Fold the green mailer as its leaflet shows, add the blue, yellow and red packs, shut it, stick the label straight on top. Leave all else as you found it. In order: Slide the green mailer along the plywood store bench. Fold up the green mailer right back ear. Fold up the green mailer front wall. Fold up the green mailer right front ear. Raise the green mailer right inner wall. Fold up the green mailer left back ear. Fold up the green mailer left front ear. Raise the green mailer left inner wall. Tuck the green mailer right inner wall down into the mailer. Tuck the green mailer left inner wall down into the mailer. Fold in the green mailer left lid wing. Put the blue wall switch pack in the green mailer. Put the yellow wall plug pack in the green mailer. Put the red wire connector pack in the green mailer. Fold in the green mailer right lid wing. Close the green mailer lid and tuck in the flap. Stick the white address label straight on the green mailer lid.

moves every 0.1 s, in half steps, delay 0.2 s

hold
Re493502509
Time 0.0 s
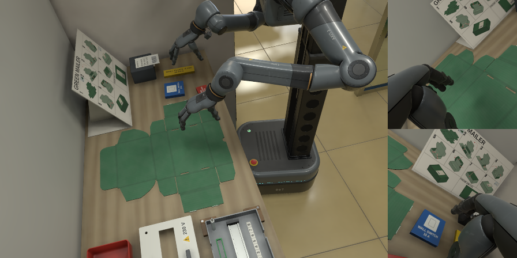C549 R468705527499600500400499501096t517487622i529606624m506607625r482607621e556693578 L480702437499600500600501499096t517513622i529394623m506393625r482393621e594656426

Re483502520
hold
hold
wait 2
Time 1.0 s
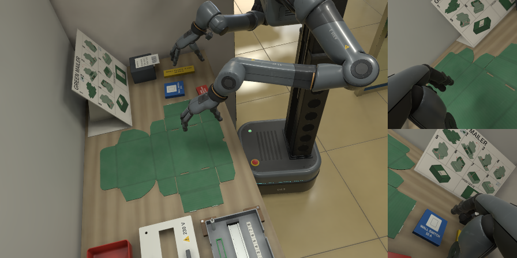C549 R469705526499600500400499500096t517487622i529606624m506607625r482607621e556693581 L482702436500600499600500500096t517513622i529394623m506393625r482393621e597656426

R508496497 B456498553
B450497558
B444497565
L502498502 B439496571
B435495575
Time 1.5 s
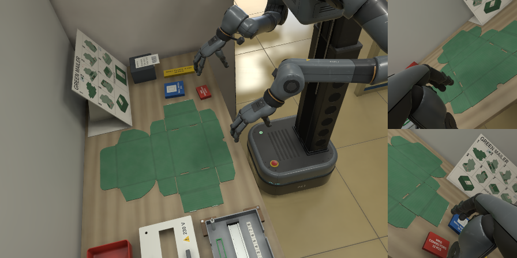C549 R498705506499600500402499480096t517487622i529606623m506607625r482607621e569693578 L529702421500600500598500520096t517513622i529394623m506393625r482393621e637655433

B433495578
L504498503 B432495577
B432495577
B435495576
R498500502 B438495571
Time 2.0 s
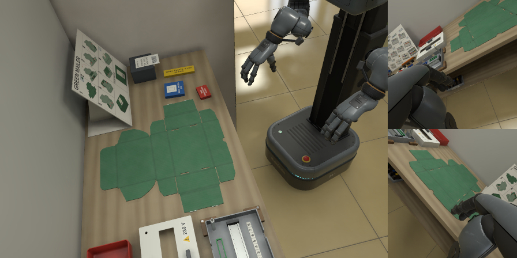C549 R546705490499600500412499452096t517487622i529606623m506607625r482607621e593693579 L600702417500600499588501548096t517513622i529394623m506393625r482393621e699655459

B442496565
B448497558
B454497552
B462498544
R494502499 B470498534
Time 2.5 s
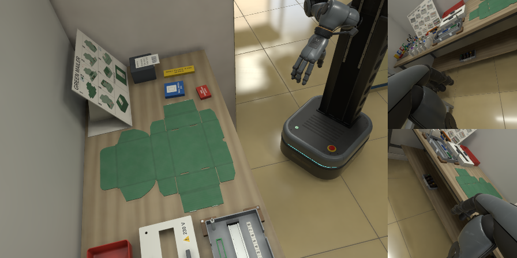C549 R591705488499600499427499432096t517487622i529606623m506607625r482607621e614693586 L662702432499600499573501569096t517513622i529394623m506393625r482393621e748655499

L494502497 B479499523
L492502497 B488499513
R494502499 B497499505
B506499507
B515499513
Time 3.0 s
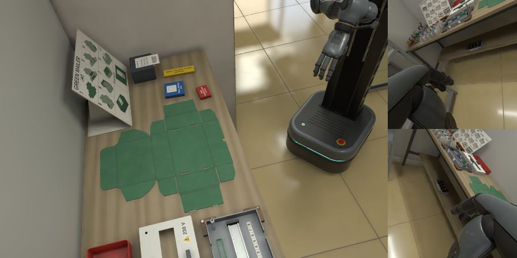C549 R607704490499600499434499425096t517487622i529606623m506607625r482607621e622693591 L683702441499600499566501575096t517513622i529394623m506393625r482393621e766656520

B524500522
R499502496 B533500532
B540501538
B547502541
R501502496 L500502498 B553502545
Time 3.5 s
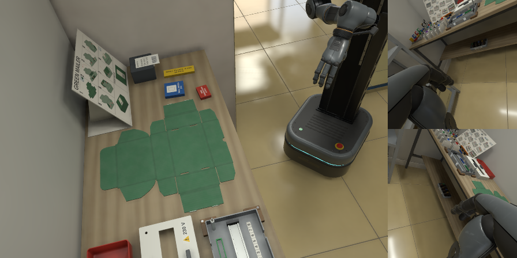C549 R604704478499600499438499422096t517487622i529606623m506607625r482607621e616693582 L682702433500600499562501579096t517513622i529394623m506393625r482393621e762656516

B559503548
R500500498 B564503551
B567504553
B568504553
B569505554
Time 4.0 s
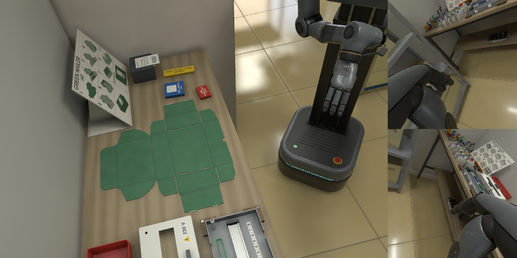C549 R602705448499600499450499413096t517487622i529606623m506607625r482607621e598693549 L687702415500600499550501587096t517513622i529394623m506393625r482393621e752656508

B570505552
B569505550
B568504547
B564504545
B560504541
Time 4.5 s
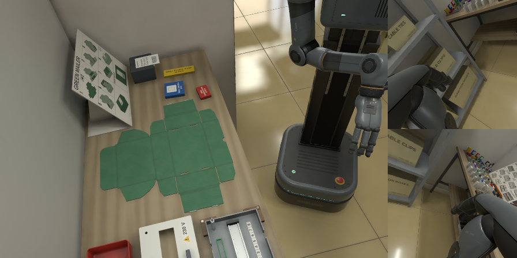C549 R609705402500600499470499405096t517487622i529606623m506607625r482607621e583693505 L698702388500600499530501595096t517513622i529394623m506393625r482393621e743656495

B554503537
R501498504 B548503531
L500498502 B541502527
B534502522
B525502515
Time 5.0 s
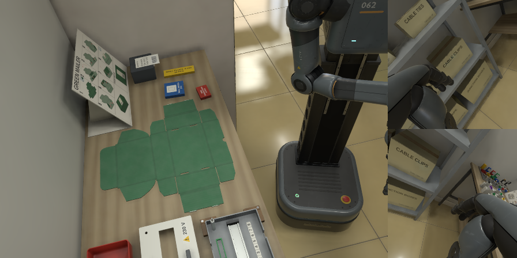C549 R617705373500600499484499401096t517487622i529606623m506607625r482607621e578693467 L708702371500600499516501599096t517513622i529394623m506393625r482393621e737656483

R497498504 L499498504 B517501510
B508501504
B502501499
R499498504 B500501493
B500501485
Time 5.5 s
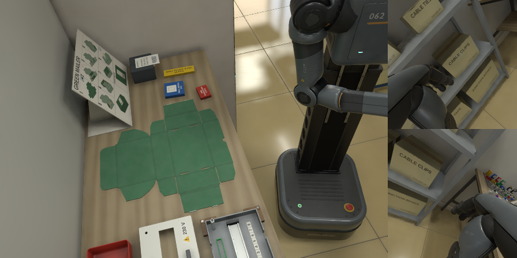C549 R622705360500600499489499401096t517487622i529606623m506607625r482607621e577693452 L712702363500600500511500599096t517513622i529394623m506393625r482393621e735656476

B501501476
L499500496 B503501467
L496500497 B504501459
R496500499 L496500497 B504501451
B504501445
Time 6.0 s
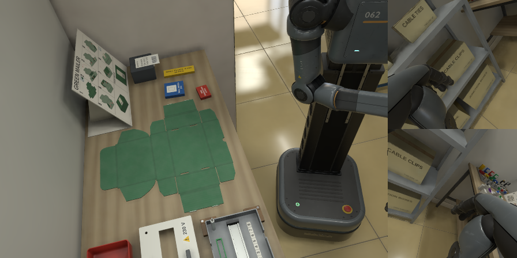C549 R613705360500600499481499402096t517487622i529606623m506607625r482607621e576693455 L703702356500600499519501598096t517513622i529394623m506393625r482393621e735656468

B504501439
B505501433
B505501428
L498500500 B506501424
B506501419
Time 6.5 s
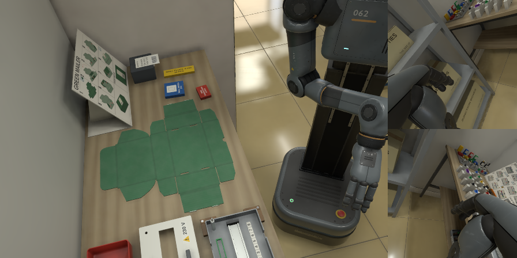C549 R591705363500600499463499407096t517487622i529606623m506607625r482607621e573694463 L679702341500600499537501593096t517513622i529394623m506393625r482393621e732656443

B507501417
B507501414
L498500500 B507501413
B507501412
R500500502 B507501412
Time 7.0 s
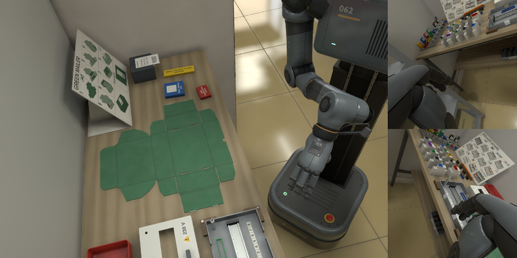C549 R561705374499600499438499422096t517487622i529606623m506607625r482607621e572693475 L639702328500600499562501578096t517513622i529394623m506393625r482393621e718656410

B507501413
B507501415
B507501420
B507501424
B506501428
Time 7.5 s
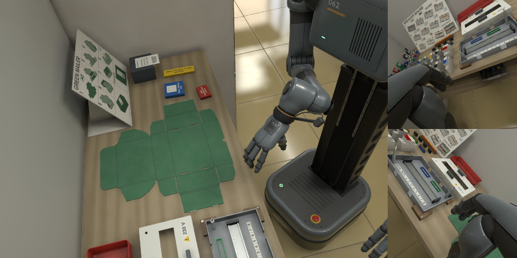C549 R531705397499600500415499447096t517487622i529606623m506607625r482607621e575694487 L589702327500600499585501553096t517513622i529394623m506393625r482393621e694656380

L502500500 B506501433
B506501439
B506502446
R500500498 B505502452
B504502460
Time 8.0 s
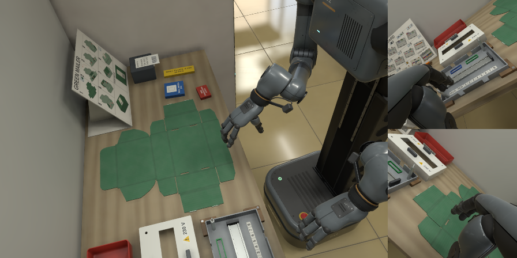C549 R516705419499600500405499469096t517487622i529606623m506607625r482607621e581694496 L555702337500600499595501531096t517513622i529394623m506393625r482393621e669656363

L502498500 B503502469
L504498501 B503502478
B502502487
R500500498 L502500498 B501502494
hold
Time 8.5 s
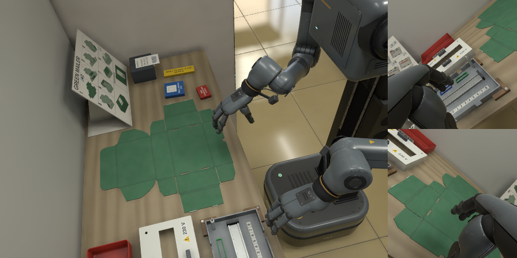C549 R510705431499600500402499481096t517487622i529606623m506607625r482607621e584693501 L539702346500600499598501519096t517513622i529394623m506393625r482393621e654656357

hold
hold
hold
hold
B500500500
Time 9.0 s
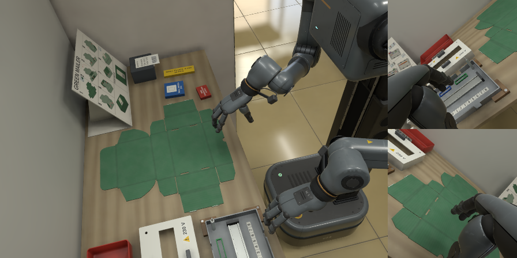C549 R509705432499600500402499482096t517487622i529606623m506607625r482607621e584693501 L538702346499600499598501518096t517513622i529394623m506393625r482393621e652656356

Rr501494501
Rr503467498
Rr505439475
Rr504445454
Rr502470451
Rr500492473
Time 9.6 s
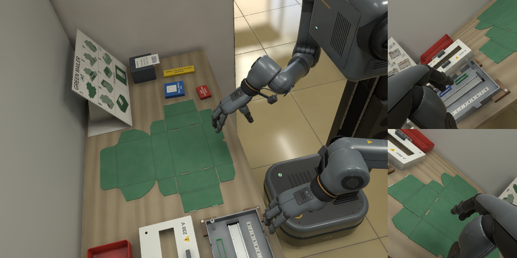C549 R509705432499600500402499482096t517487622i529606623m506607625r484585621e584693501 L538702346499600499598501518096t517513622i529394623m506393625r482393621e653656356

hold
Rr500500495
hold
Lr501507501
Lr503532498
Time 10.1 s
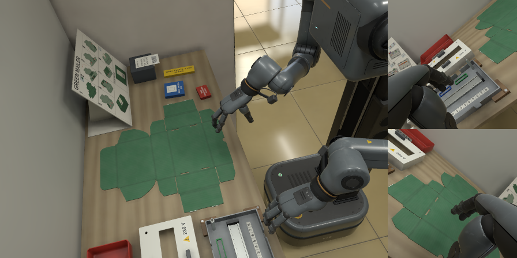C549 R509705432499600500402499482096t517487622i529606623m506607625r487540571e584693501 L538702346499600499598501518096t517513622i529394623m506393625r482393621e653656356

Lr505561475
Lr504556450
Lr502532453
hold
Lr500502492
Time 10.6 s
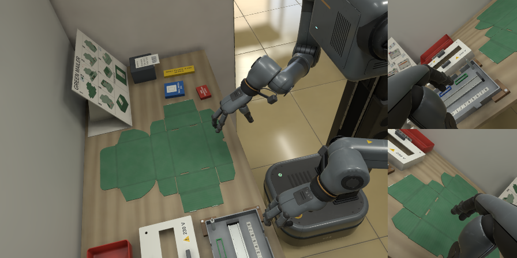C549 R509705432499600500402499482096t517487622i529606623m506607625r487541567e584693501 L538702346499600499598501518096t517513622i529394623m506393625r487453597e653656356

Lr500499495
R484504514t500505501i500496501m500495500e482502516 L483504508500502498500
R452512540501496496500t500510502i499490501m500489500e445502547 L451514524501504496500
R424518561501494494500t500514502i499489501m500488500e418496574 L422522538501506496500
R410522571501494494500t500512501i499488500m500488500e412486585 L410526543501506494500
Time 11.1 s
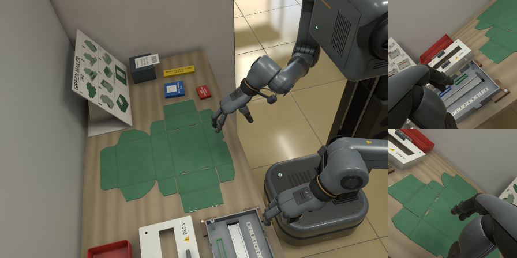C549 R508705433499600500402499482096t517488622i529605624m506606625r487541567e583694502 L537702346500600499598500518096t517513622i529394623m506393625r487460568e651656355

R412524571501496494500i499489500m500488500e437484568 L414528543501506494500
R419526568501496496500i499489500m500488500e460486545 L420530544501506496500
R423526567501494496500t500503498i499490500m500489500 L422530544500504498500
R421526566501494496500t500508499i500495500m500495500 L420528544500504498500
R419524568501494494500t500511500i500496500m500496500 L417524546500504498500
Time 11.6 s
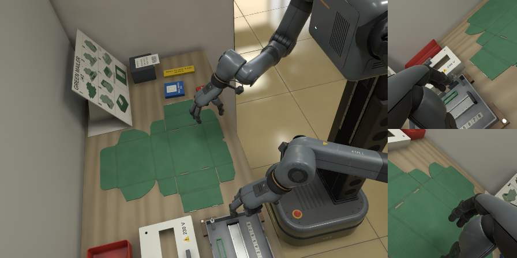C549 R487712450504600502403505477066t517503624i527586625m506586625r487541567e565691520 L515710357505600500599495512096t517513622i529394623m506393625r487460567e627665348

R416522570501494494500t500507500i500495499m500495499r500500499 L415520547500504498500
R417516568501496496500t499500500i500499500m500498500r500499500 L415516545500504498500
R419510568500496498500t500501500i500499500m500499500 L417512546502504498500
R419508568500496498500t500502500i500501500m500502500 L417514546502504498500
R417512568500496498500m500501500 L417518546
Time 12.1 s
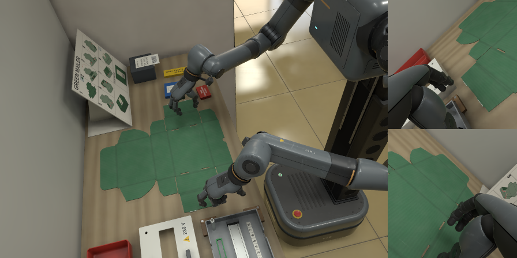C549 R464718469510599503405510471048t517513624i526578624m506577624r487540566e554686526 L493716369508600500599492509096t517513622i529394623m506393625r487460567e601673352

R421526564500496498500i500501500r500501500 L422530542500502500500
R432548558500496498500 L435548536500502500500
R452550542502498498500 L454550524500502500500
R480526518 L481528510
hold
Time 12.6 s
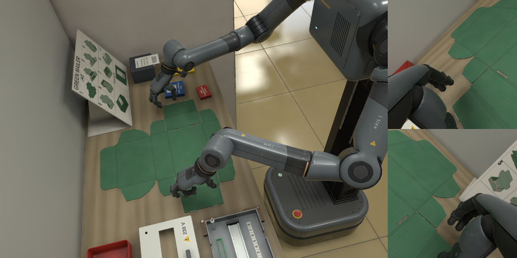C549 R443724486513599504406514467048t517514624i526579625m506579624r487540567e542678528 L471724381511599501599489506096t517513622i529394623m506393625r487460567e579675362

L504498499500500502500
hold
hold
hold
R500502500
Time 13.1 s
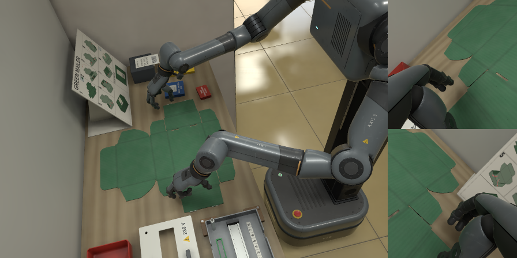C549 R440727489513599505406514467048t517514624i526579625m506579624r487541567e540677527 L469727382510599501599490506096t517513622i529394623m506393625r487460567e576675364

R500502500 L500500498
hold
hold
L500500502
hold
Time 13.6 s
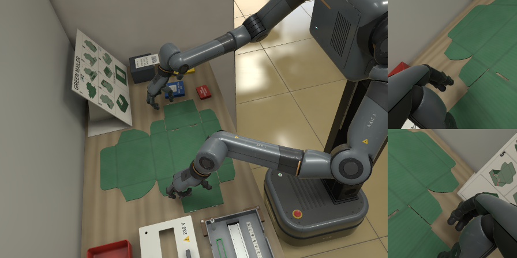C549 R440728489513599505406514467048t517514624i526579625m506579624r487541567e540677527 L469727382510599501599490506096t517513622i529394623m506393625r487460567e576675364

Re493488521
R500498500e487478539
Re484472542
Re485470538
Re486468532
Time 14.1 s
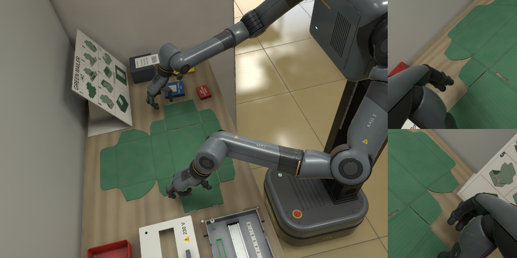C549 R440728488513599505407514467048t517514624i526579625m506579624r487541567e538674531 L469727382510599501599490506096t517513622i529394623m506393625r487460567e576675364

R500498500
hold
hold
hold
R502524498 L500526500
R505548495 L502548500
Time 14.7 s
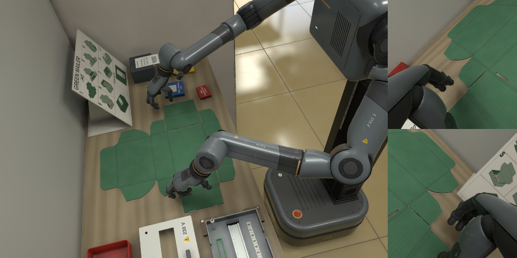C549 R440728488513599505407514467048t517514624i526579625m506579624r487541567e535669537 L469727382510599501599490506096t517513622i529394623m506393625r487460567e576675364

R503550492 L502550500
R501536494 L500538498
R503526496 L500530500
R502522500 L502522500
L500510500
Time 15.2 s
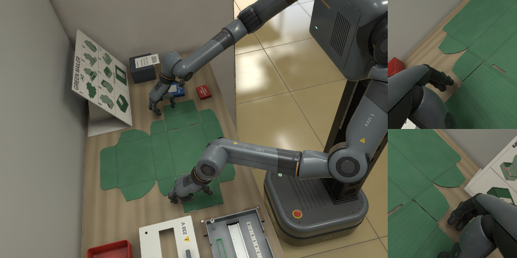C549 R441737488513599505407514467048t517514624i526579625m506579624r487541567e536671533 L469736382511599501599489506096t517513622i529394623m506393625r487460567e576677367

R500504500
L500508500
hold
R500504498 L504508501
R507504491 L512506500
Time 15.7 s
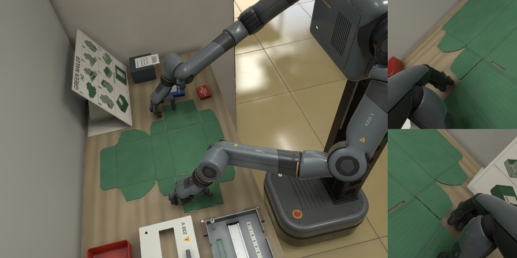C549 R441740487513599505407514467048t517514624i526579624m506579624r487541567e536671532 L469739382509600500599491506096t517513622i529394623m506394624r487460567e576678368

R514506484 L518504498m500499501
R521506479 L523502495
R525504479 L525502491m500503501
R525504479 L526504487m500504501
R525504479 L524504483m500504501
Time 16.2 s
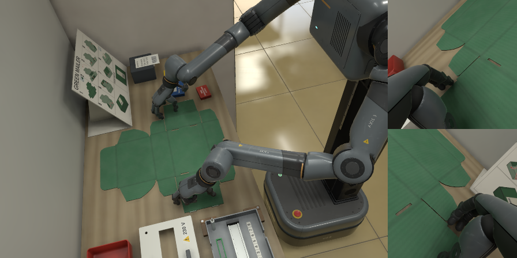C549 R444740484512599504406513467048t517514624i526579624m506579624r487541567e538673533 L472739382509600500599491506096t517513622i529394623m506390624r487460567e579678367

R525504477 L522504483m500505501
R525504479i500500501 L522504485
R516504486500498498500 L516504488
Lm500504501
hold
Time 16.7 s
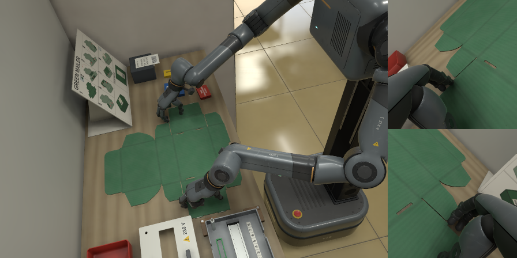C549 R449740480512599504406513467048t517514624i526579625m506579624r487541567e541675533 L477739378509600500599491506096t517513622i529394623m506392625r487460567e585679363

hold
R516506502 L514504502
R539504507i500500499 L539504507m500503500
R557504511i500499499 L557504511
R563502512 L563502512501500496500
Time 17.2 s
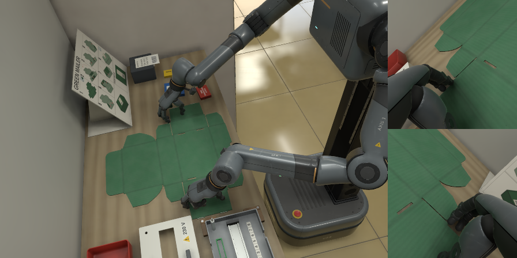C549 R451740479512599504407513467049t517514624i527580625m506579624r487541567e542676534 L480739378509600500599491506096t517513622i529394623m506393625r487460567e587679363

R561498512 L563500512
R557498511 L559500512
R557500511 L559500510501500496500
R557502511500500498500 L559500510m500501501
R557502511 L559500512m500500501
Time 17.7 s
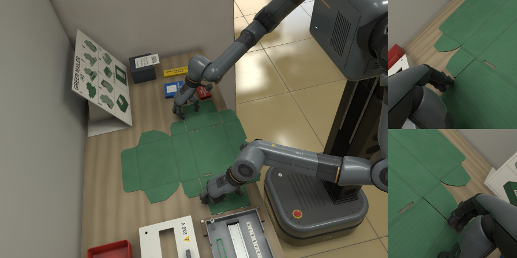C549 R466739482513599504407513467048t517514624i527579624m506579624r487541567e553679543 L494739381510600500599490506096t517513622i529394623m506395625r487460567e601680360

R553500511 L555500511
R547500510 L549500510502498498500
R539500507500500498500i500499500 L541500507m500500499
R528500504 L529500506500500498500
R512500502
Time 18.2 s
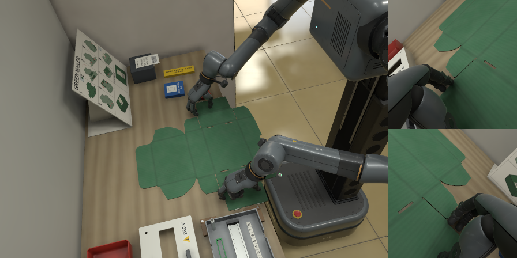C549 R482739485513599504407514467048t517514624i527579624m506579624r487541567e564680550 L510739384511599501599489507096t517513622i529394623m506394625r487460567e614679360

hold
Lm500499500
hold
R500484500 L502488502
R500458500 L503470508
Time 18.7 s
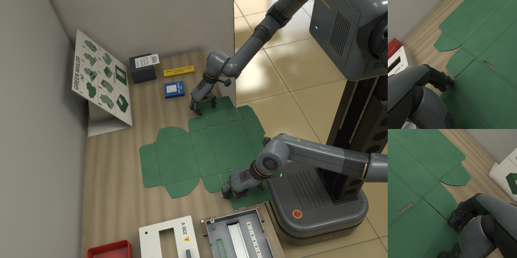C549 R484739485514599504407515467048t517514624i526579624m506579624r487541567e567680552 L513739385512599501599488506096t517513622i529394623m506394624r487460567e618679359

R487444494500498498500 L503466525500500502500
R468448486499496496500 L506478547499502504500
R447458475499496494500 L509494568499502506500
R431468469499494492500 L511502582501502508500
R422472464497492492500 L515506589501502508500
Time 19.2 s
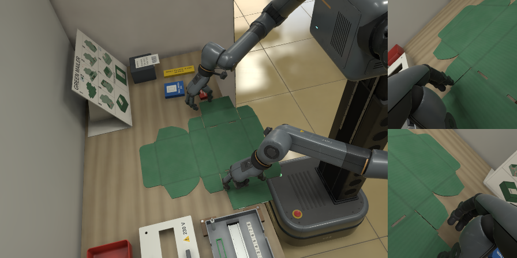C549 R481729484515599504407515466048t517514624i526579624m506579624r487541567e562678552 L514733390510599501599490506096t517513622i529394623m506393624r487460567e618679360

R420476463497492492500 L514506591499502508500
R420480463497492494500 L514508593499500508500
R418484463497492494500 L514510593501500508500e502522545
R418488467497494496500 L515508589501502510500
R417492473498498498500 L514508580500502512500
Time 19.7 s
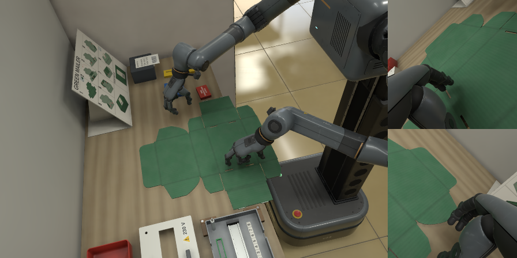C549 R461722475523597504412522459048t517514624i526579624m506579624r487541567e542673539 L517735414503600500600497505096t517513622i529394623m506393624r487460567e620686373

R414498477 L514512564500502514500
R414502479500500500500 L511514542500502518500
R433516485 L508518519499500524500
R469536492 L507520505500500530500
R498550500 L510518501501500526500
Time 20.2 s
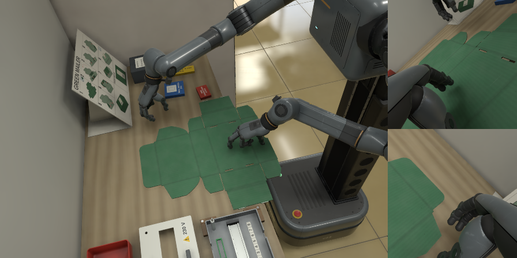C549 R436721467527596503414525456048t517515624i526579624m506579624r487541567e524662519 L520738433488599499599512503096t517513622i529394623m506393624r487460567e623690382

R509552505
R517542508
R525524507500500502500 L498500500
R531510508 L496502499501500494500
R535502509 L494502499501500478500
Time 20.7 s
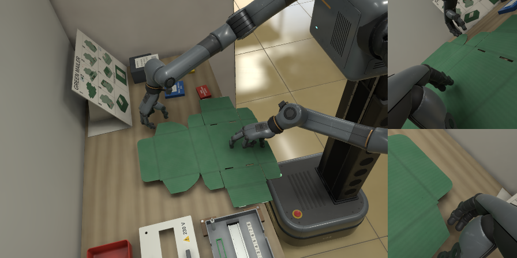C549 R436733467526596504414525456048t517515624i526579624m506579624r487541567e524661511 L521741434474597499596526503096t517513622i529394623m506393624r487460567e630688384

R529500506 L492500499500500468500
R514500502 L492500501501500464500e448512499
R504490501 L492502499501500462500
R506474501 L492504499501502462500
R516454504500500502500e507500539 L498510500500502470500
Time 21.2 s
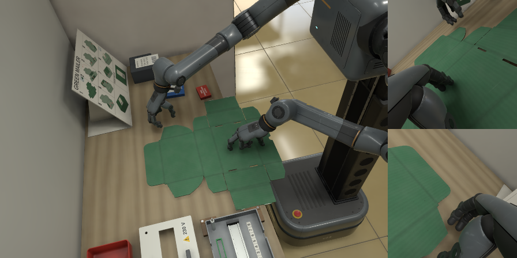C549 R443733468525597503413524456048t517515624i526579624m506579624r487541567e529668520 L520741434497600500600503504096t517513622i529394623m506393624r487460567e622691384

R531436508497500506500 L502516500500500482500
R531444508497500506500 Lm500499502
R515472506 L506520499
R500494500 Lm500499503
hold
